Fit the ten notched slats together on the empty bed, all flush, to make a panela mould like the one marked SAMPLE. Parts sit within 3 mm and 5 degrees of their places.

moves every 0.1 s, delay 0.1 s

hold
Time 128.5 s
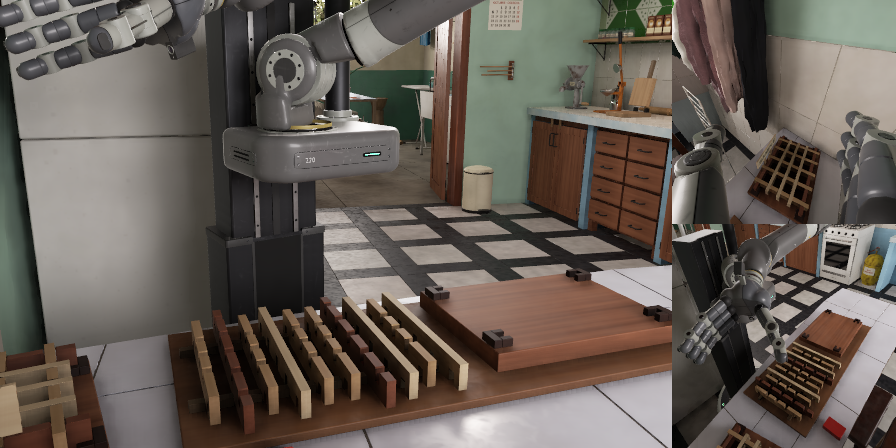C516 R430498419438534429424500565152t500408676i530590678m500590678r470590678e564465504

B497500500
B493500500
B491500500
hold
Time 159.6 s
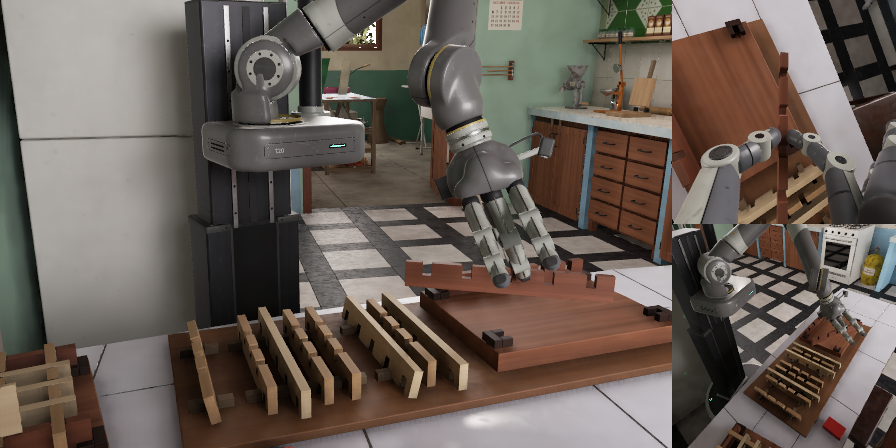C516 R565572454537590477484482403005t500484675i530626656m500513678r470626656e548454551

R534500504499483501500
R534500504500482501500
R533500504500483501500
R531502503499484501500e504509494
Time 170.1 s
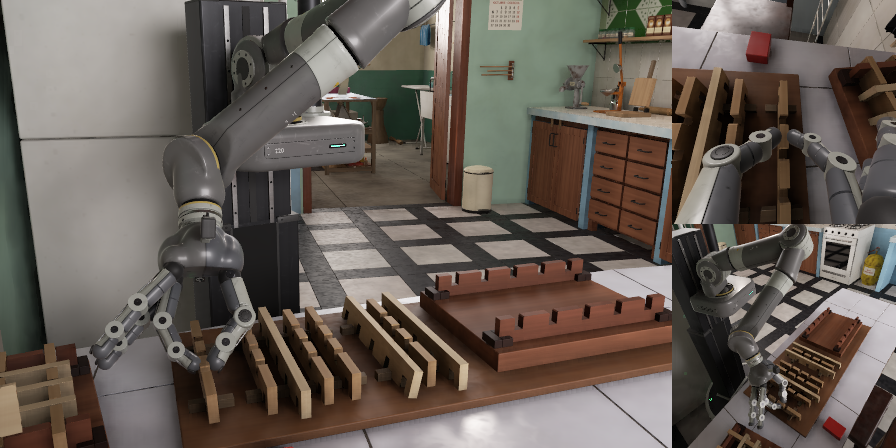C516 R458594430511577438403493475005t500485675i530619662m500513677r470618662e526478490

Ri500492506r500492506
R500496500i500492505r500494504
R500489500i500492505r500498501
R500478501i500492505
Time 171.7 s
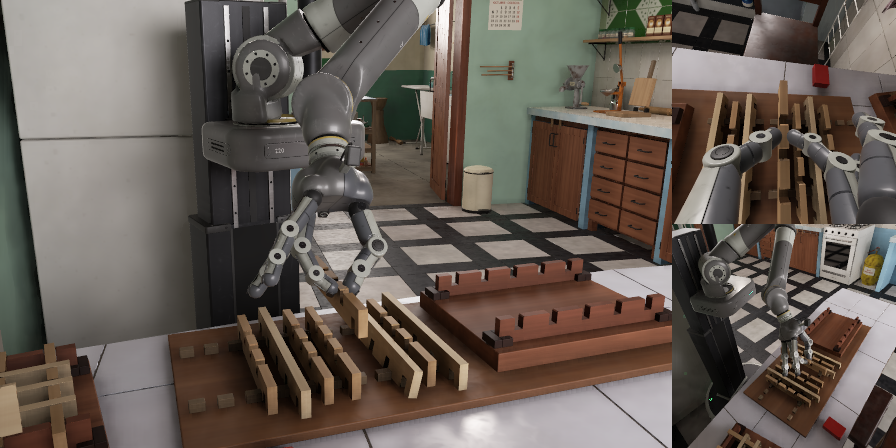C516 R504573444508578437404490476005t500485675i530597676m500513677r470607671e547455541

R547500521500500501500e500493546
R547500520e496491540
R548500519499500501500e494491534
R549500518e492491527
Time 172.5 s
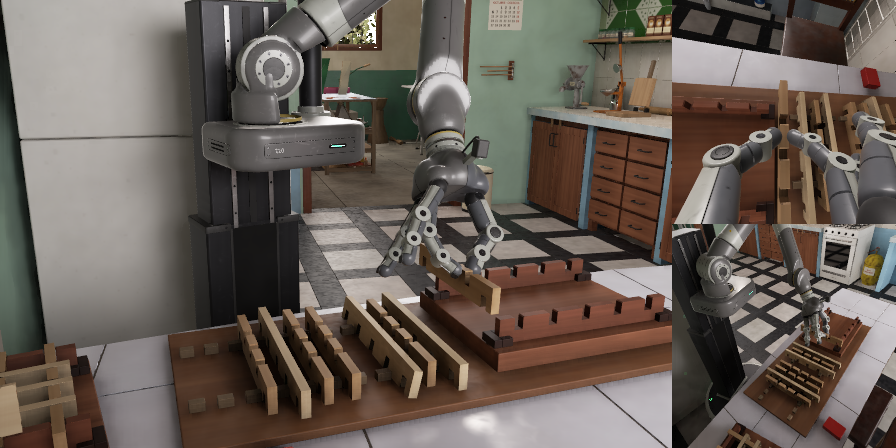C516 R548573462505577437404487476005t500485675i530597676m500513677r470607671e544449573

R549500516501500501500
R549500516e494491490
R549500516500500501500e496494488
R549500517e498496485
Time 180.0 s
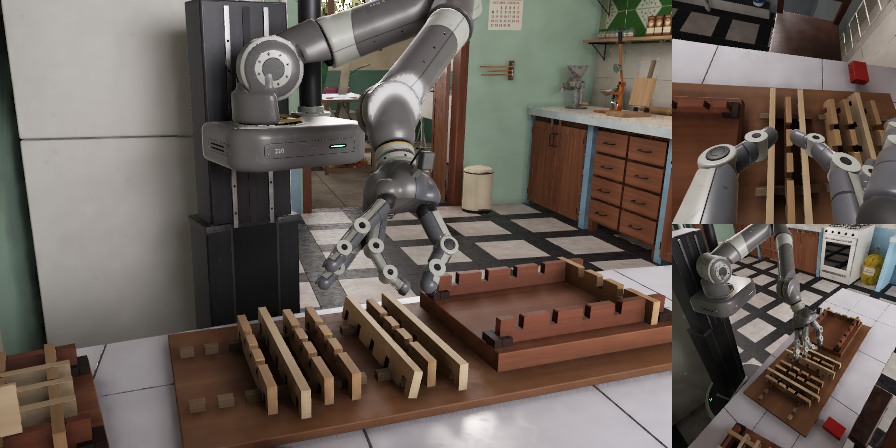C516 R525577453510578438404492474016t500479676i530625657m500518678r470621661e559475572

R453500481
R452500481
R452500483r500505496
R452500486
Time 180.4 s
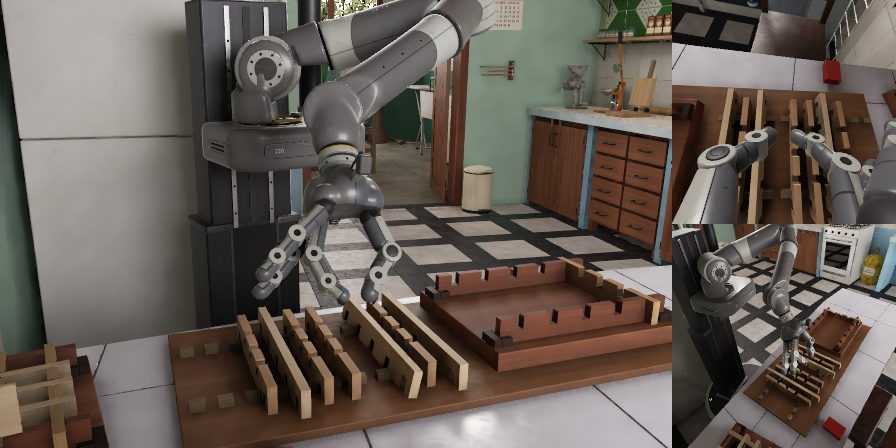C516 R504577445510578438404492474016t500479676i530625657m500518678r470621660e560480549

R454501487499501499500
R458502487r500501499
R464504488500500500500
R472508490
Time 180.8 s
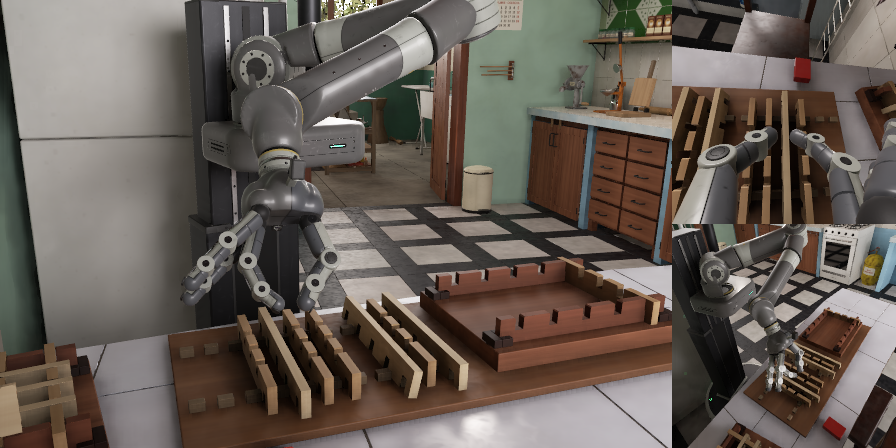C516 R483577439511577438403493475016t500479676i530625657m500518678r470625656e554483525

R482512494
R490512497
R496507499
hold
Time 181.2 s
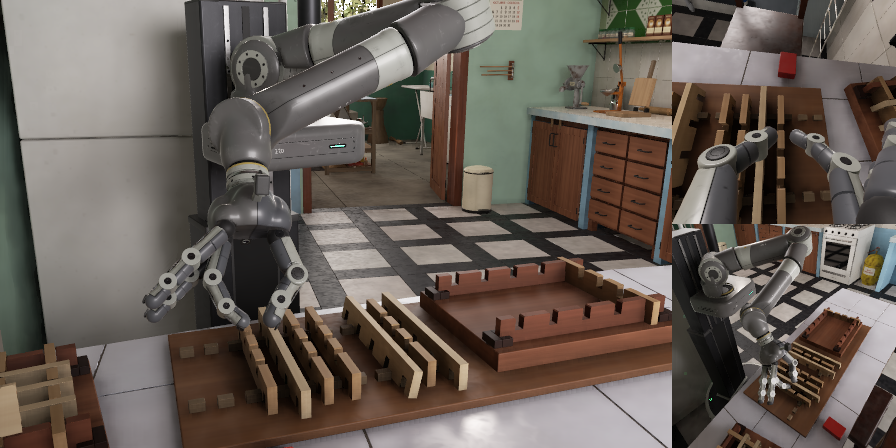C516 R474582435511578438404493475016t500479676i530625657m500518678r470625656e549487513

hold
R501510500
R501521500
R501521500
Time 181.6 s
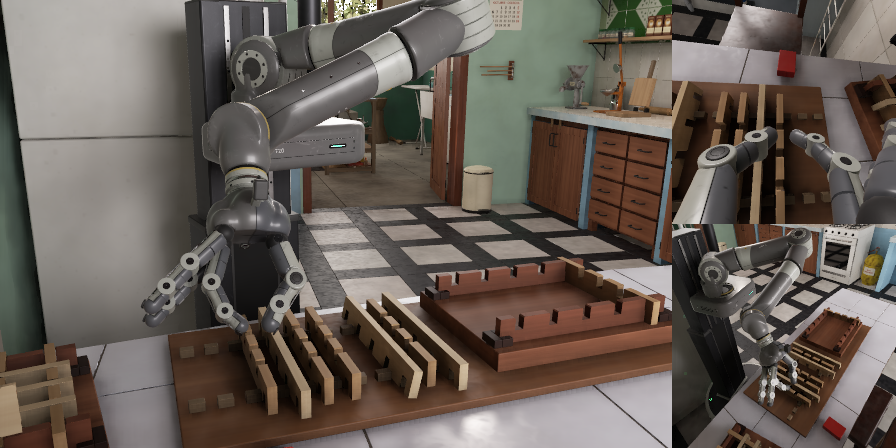C516 R474584435511577438403493475016t500479676i530625657m500518678r470625656e550489513

R500516500500500499500
R499511501501500497500
R498507500501500495500
R498505499501500495500
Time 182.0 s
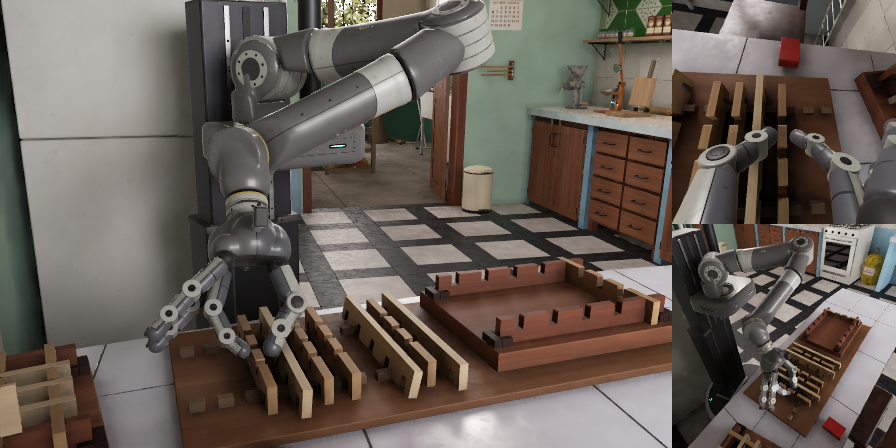C516 R474592435512578438403495475015t500479676i530625657m500518678r470625656e549495509

R498504499501500496500
R499503500501500498500
Rt500499500
hold
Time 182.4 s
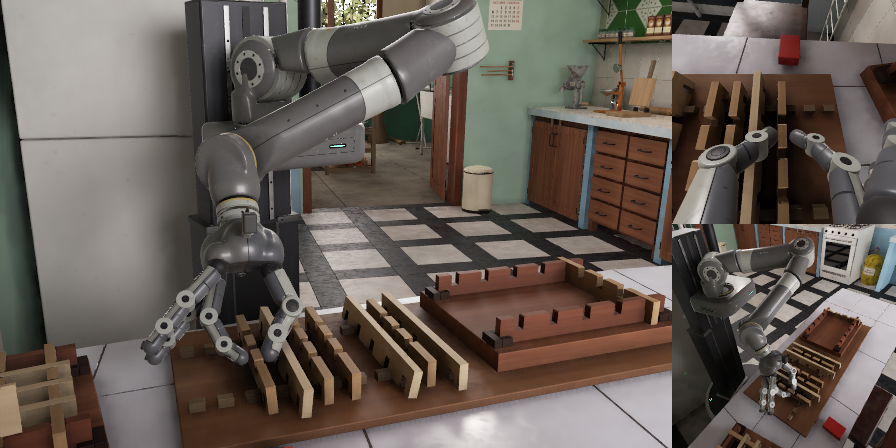C516 R474594435517578439403501475015t500480676i530625657m500518678r470625656e545494505

hold
hold
Rt500505500m500496500
hold
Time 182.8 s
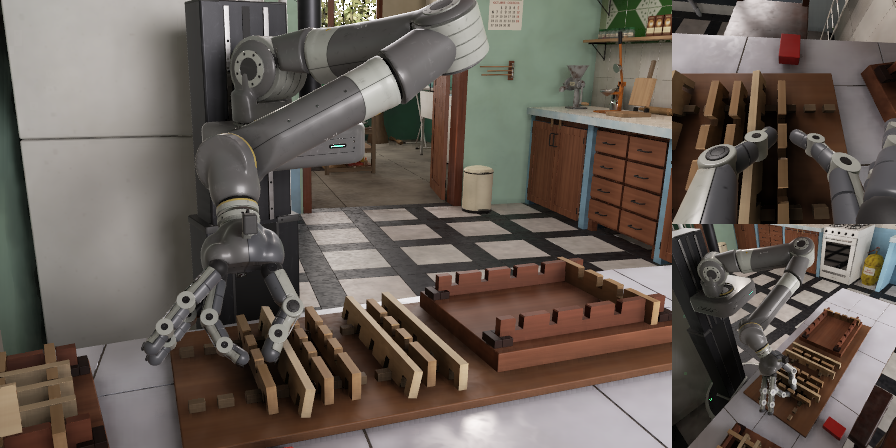C516 R474594435517578439403501475016t500479676i530625657m500518678r470625656e545494505

Rt500505500m500496500
Rt500499500m500496500
Rt500509496i500498502m500487495r500497502
Rt500520491i500493506m500471485r500494505
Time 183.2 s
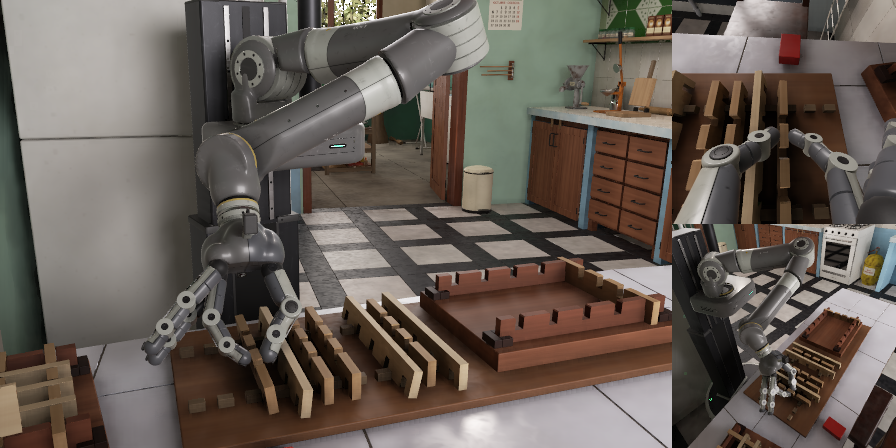C516 R474594435517578439403501475010t500482676i530625657m500515678r470625656e545494505

R500497500t500530484m500459474r500493506
R500491500t500530484i500492506m500459474r500492506
R500482500i500492506r500492506
R500471500i500492506r500492506
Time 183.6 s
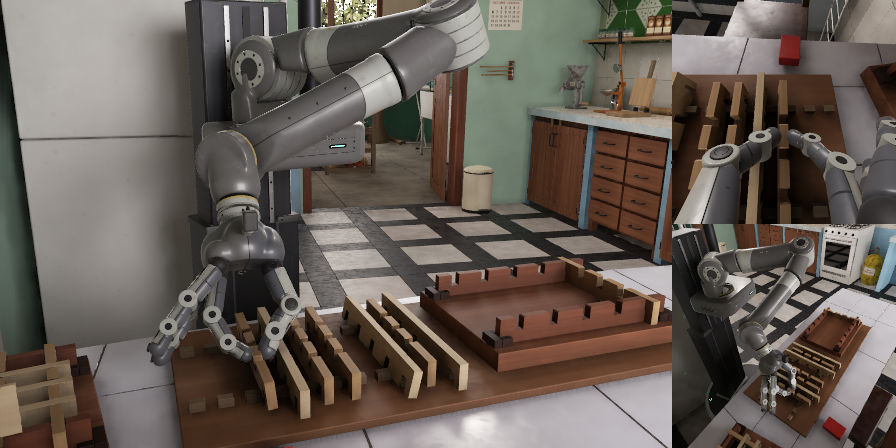C516 R474592435517578439403501475005t500485675i530618663m500513677r470618663e545493505

R505465502i500492505r500492505
R517465505500500501500i500492505r500492505
R531472508500500502500i500492505r500492505e522481548
R542483511499500503500i500492505m500458474r500492505
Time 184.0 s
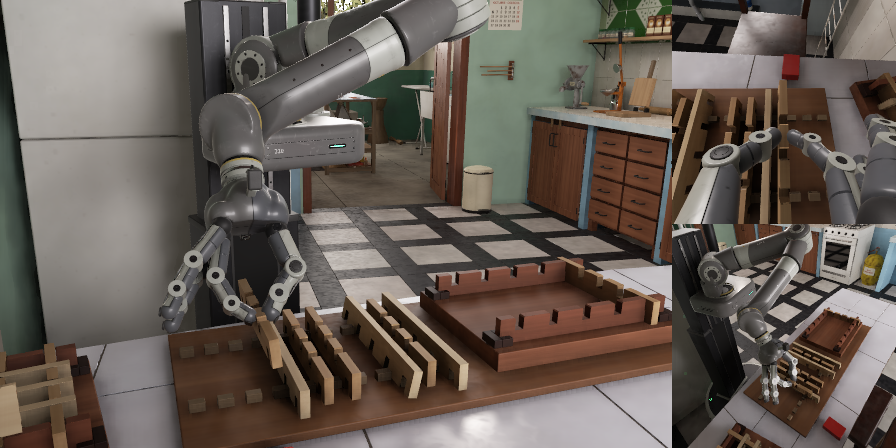C516 R477578436516578439403501475005t500485675i530608669m500513677r470608669e547480513

R547493512499500503500i500492505r500492505
R549498512499500502500
R549500514499500502500
R549500518500500502500
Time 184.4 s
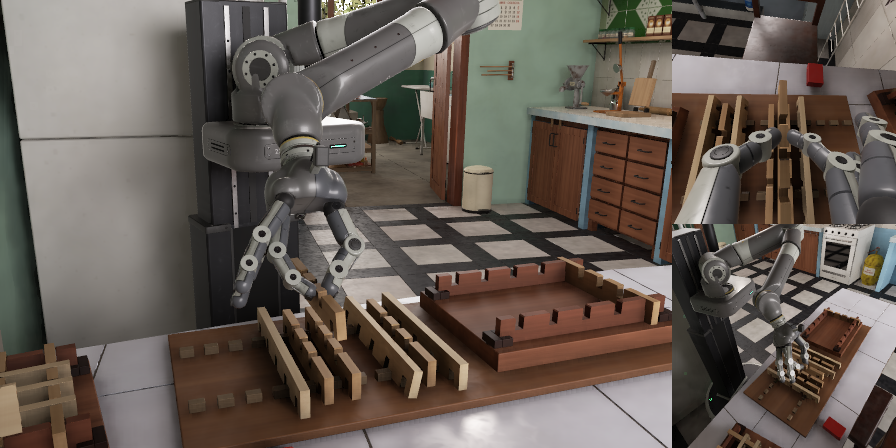C516 R497573441513578439403497475005t500485675i530599675m500513677r470599675e558479540

R547500521500500503500
R546500521499500503500
R546500521499500502500
R546500520500500502500
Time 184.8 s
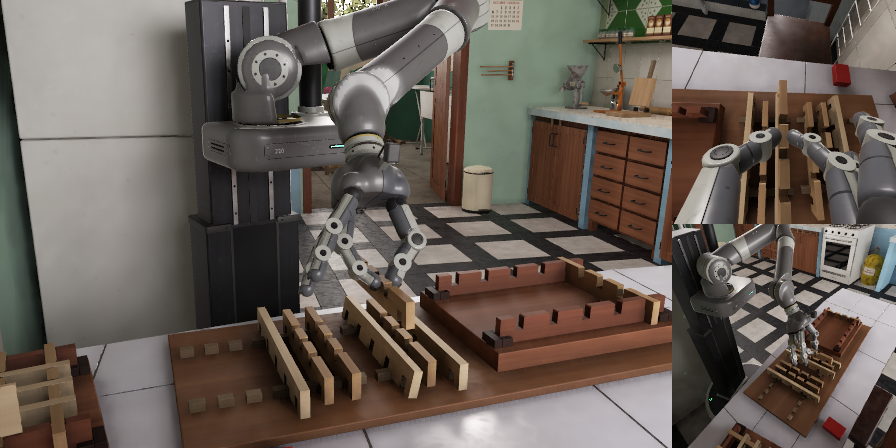C516 R518573450510578438403492475005t500485675i530598676m500513677r470598675e560478568

R546500519500500502500
R546500518499500502500
R547500517499500503500
R547501517500500503500
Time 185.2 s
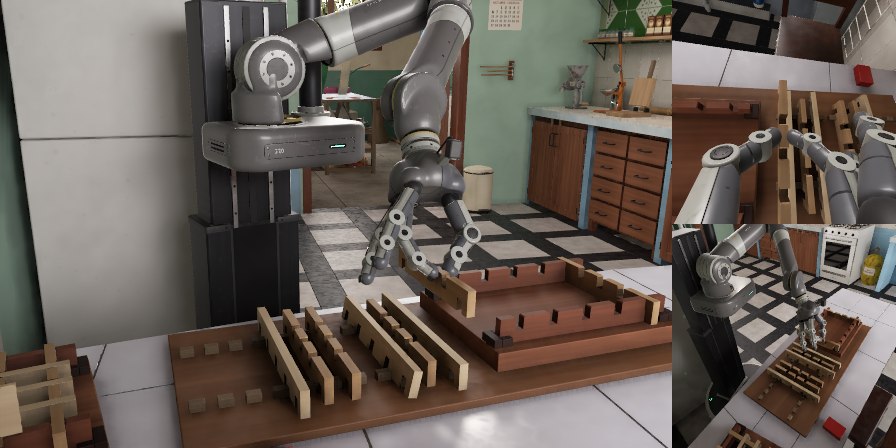C516 R539573459507577437404489476005t500485675i530598676m500513677r470598675e555471586

R543501515500500502500
R533499511e486470489
R526498508500499501500e494489498
R523499508e503513515
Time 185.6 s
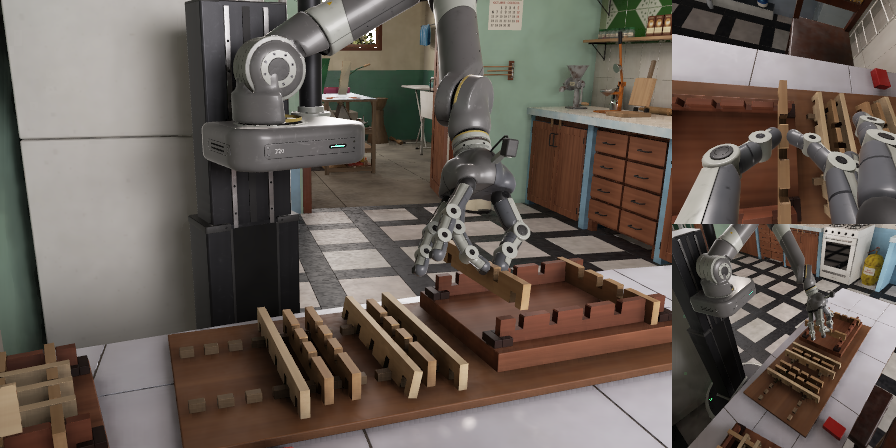C516 R557574465505577437404486476005t500485675i530598676m500513677r470598675e548458586

R524500509e507528527
R533500512500500501500e508540534
R542500515500500502500e507549536
R545500516499500503500e505548530
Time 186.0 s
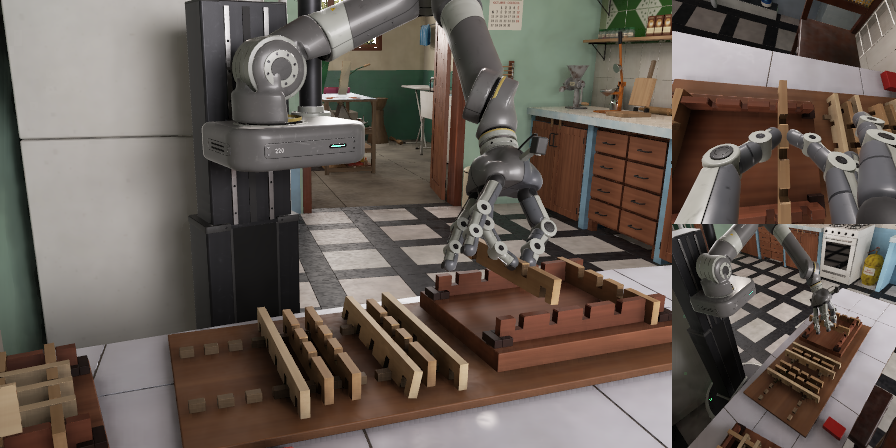C516 R570573470504577437405484475005t500485675i530598676m500513677r470598675e550469596

R542501515e503540521
R536501513500500501500e502530512
R530502511500500502500e502522506
R524504508
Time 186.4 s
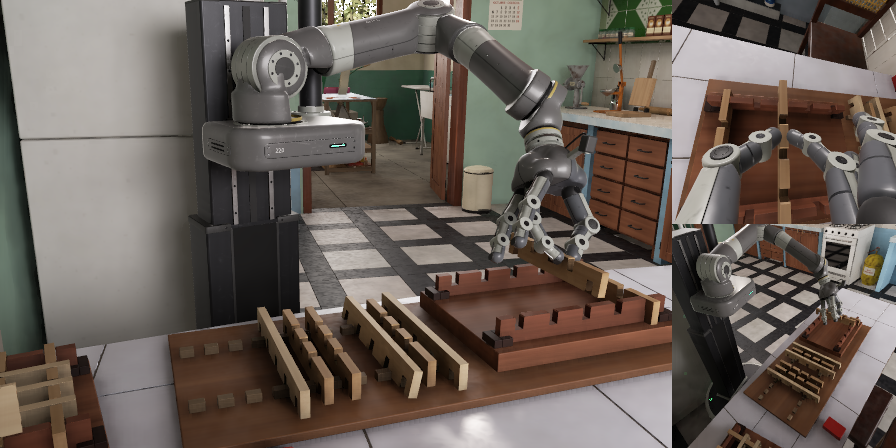C516 R588574476501577436405481475005t500485675i530598676m500513677r470598675e552487607

R517506506
R508504503
hold
hold
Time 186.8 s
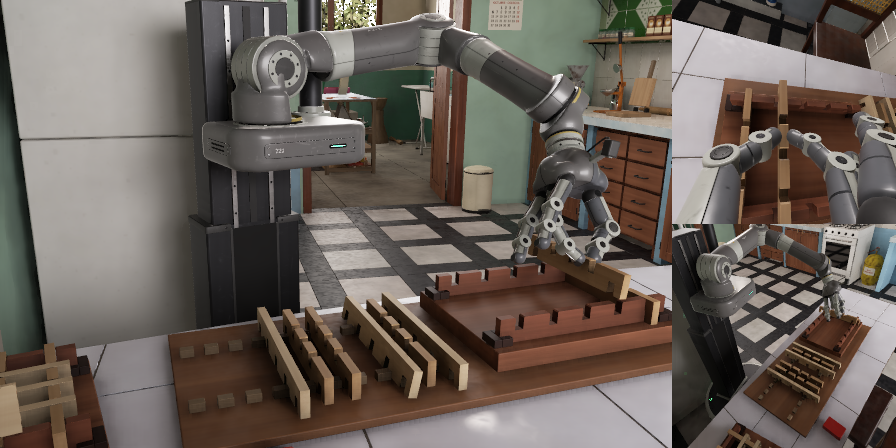C516 R596576479500577436405479476005t500485675i530598676m500513677r470598675e552493607

hold
R500501499
R500503499500500499500
R499505498
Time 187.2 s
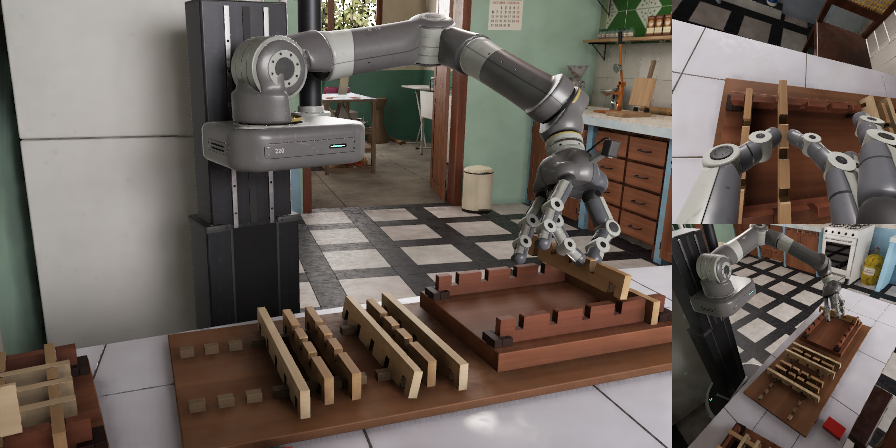C516 R596576479500577436405479475005t500485675i530598676m500513677r470598675e553493607

R499505499500500499500
R500505500
R501503500
R502501500
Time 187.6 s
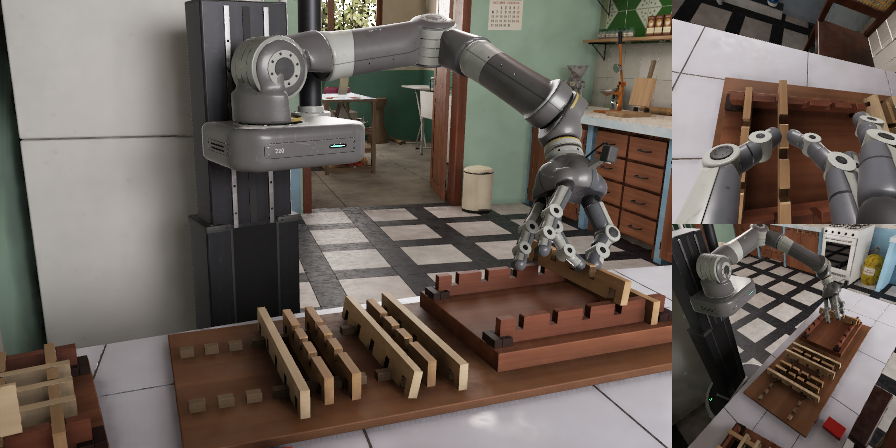C516 R596578479501577436405481475005t500485675i530598676m500513677r470598675e553494607

R502501501
R502500501
R500501500501500498500
R497502499501500497500
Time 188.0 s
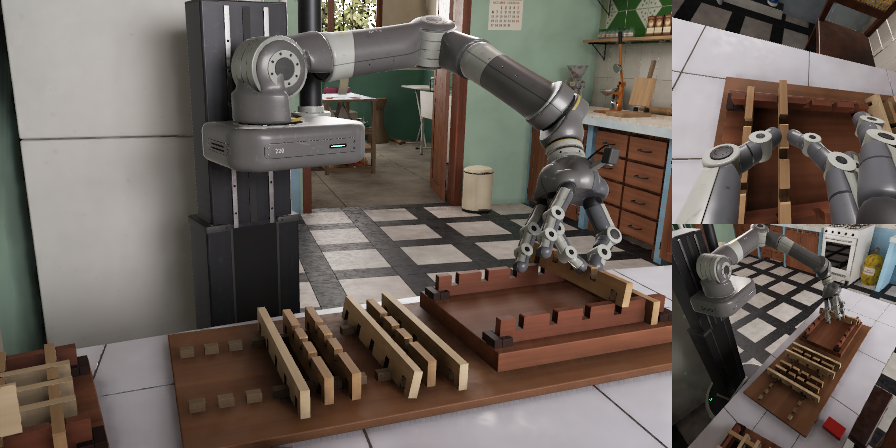C516 R597579479501577436405481475005t500485675i530598676m500513677r470598675e553494607

R496504499501500496500
R496504499502500495500
R497504499502500495500
R498504499501500496500
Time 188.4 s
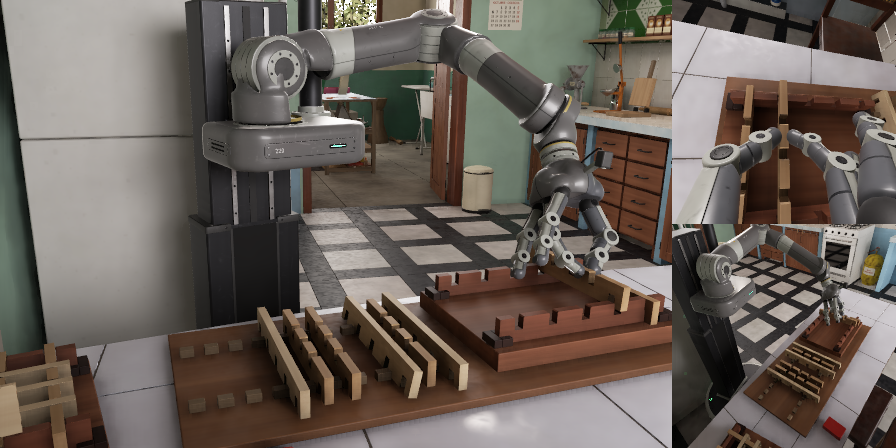C516 R596580479506578438404487475005t500485675i530598676m500513677r470598675e553490605

R500504500
R500504500
R500503499
R500501498
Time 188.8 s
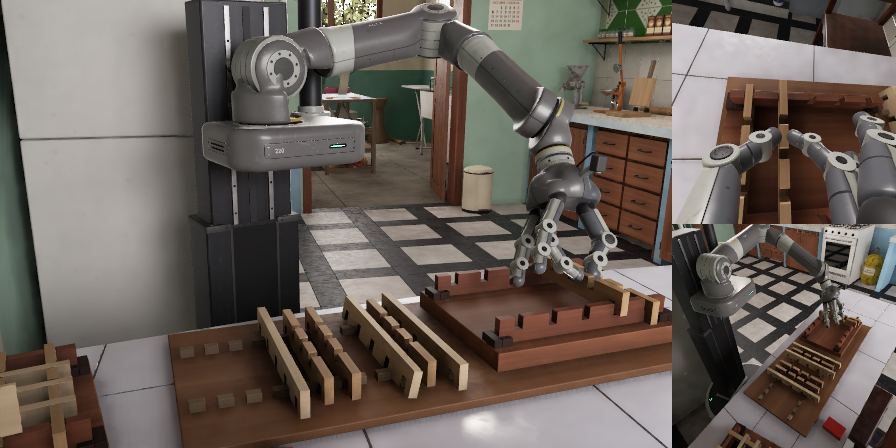C516 R596582479508578438404491475005t500485675i530598676m500513677r470598675e553488604

R501500498
R501501498
R500502499
R499503501
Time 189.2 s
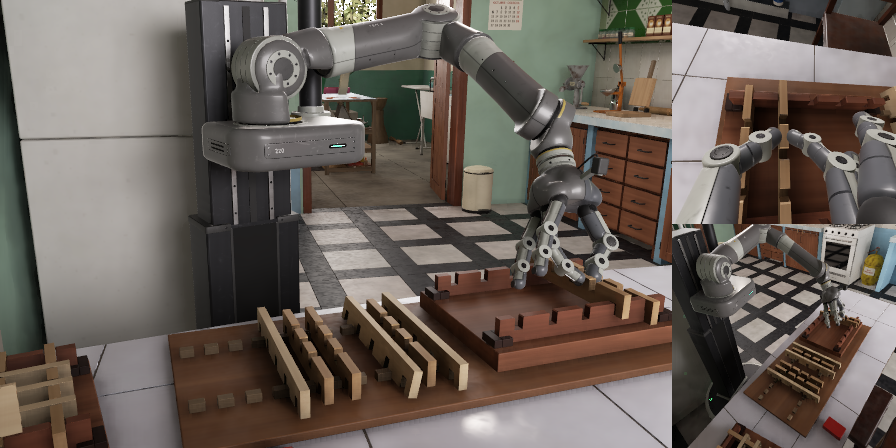C516 R596583478508578438404491475005t500485675i530598676m500513677r470598675e554489603

R499505501
R499506501t500528486i500501499m500458473
R500505501
R500504500
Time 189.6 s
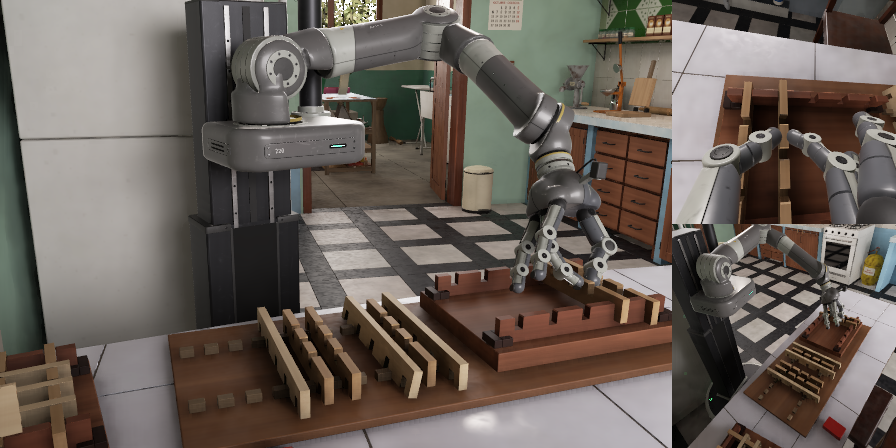C516 R596585478508578438404491475005t500485675i530598676m500513677r470598675e554490603

R500504499i500498500
R500504499
R500503500i500497501
hold
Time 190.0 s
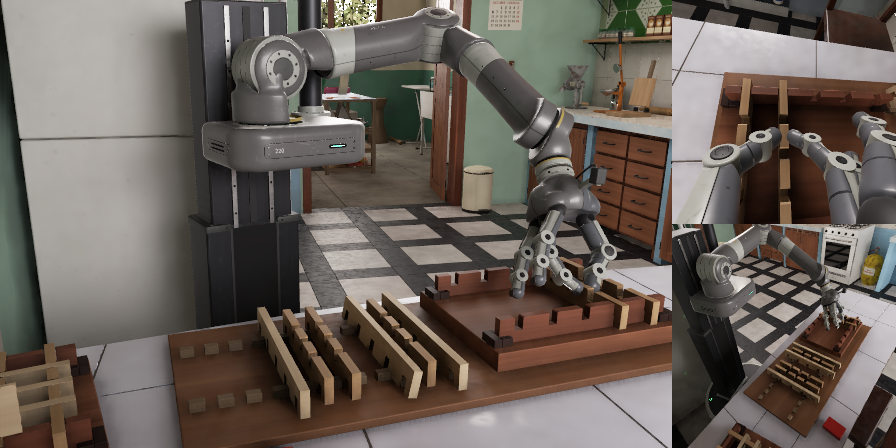C516 R596587478508578438404491475005t500485675i530597675m500513677r470598675e554491603

hold
Rt500516493m500474487
Rt500501499i500501500m500497499
Rt500499500m500501500
Rt500497500m500502500
Rm500502500
hold
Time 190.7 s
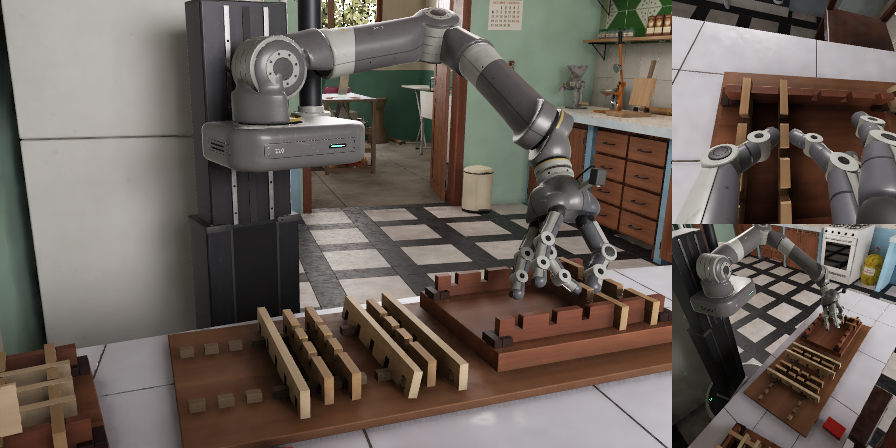C516 R596587478508578438404491475010t500482675i530597676m500516678r470598675e554491603

hold
hold
R499493499
R498480499
R489474496501500500500t500499500i500506496r500506497
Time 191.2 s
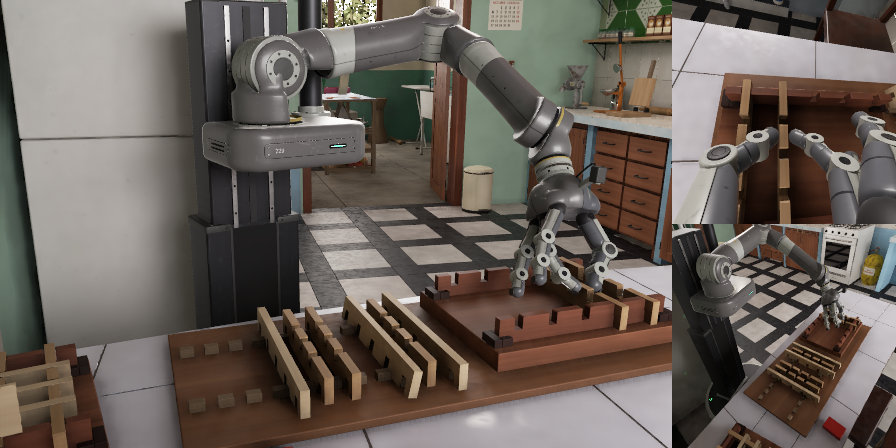C516 R596585478508578438404491475012t500481675i530596676m500517678r470598675e554490603

R471479490502500500500i500513492m500501500r500513492
R458487484503500500500t500498500i500517490r500515491
R453494482503500501500i500519488r500514491
R452498482503501501500i500515489m500501500r500513490e494458464
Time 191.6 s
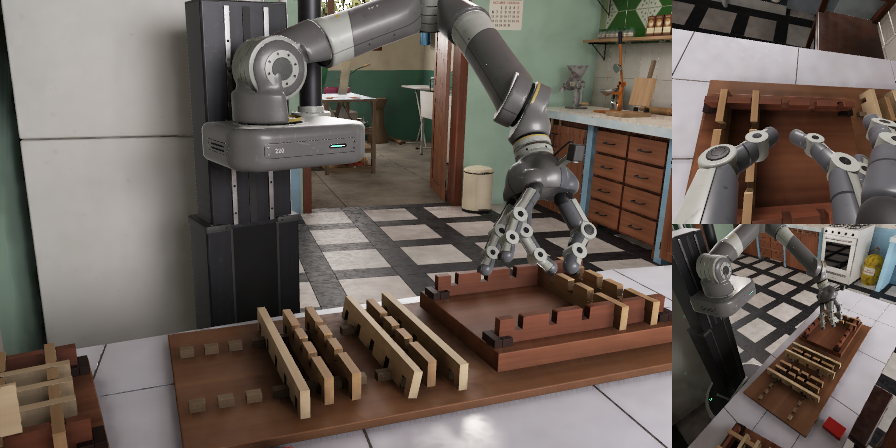C516 R582577473509580441404491474014t500480675i530610668m500518678r470611668e552475598

R452500483503501501500i500510492e491458458
R452500483503500501500i500506495e489460456
R453500483503500500500r500507494e494478468
R455500484503500501500e502497482
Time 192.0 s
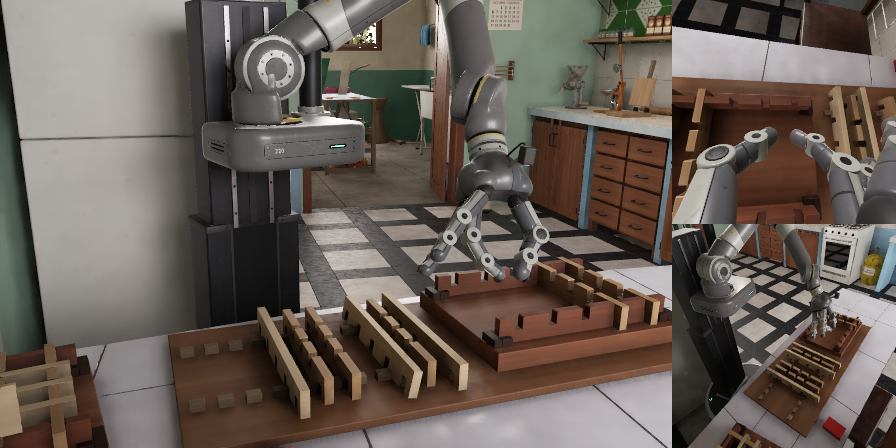C516 R561577465508583444404492475015t500480675i530623658m500518678r470617663e548455579

R454500484502500501500r500508493e506505485
R453500483502500501500r500503497e506506481
R451500481503500501500i500501500e506505475
R451500482503501501500
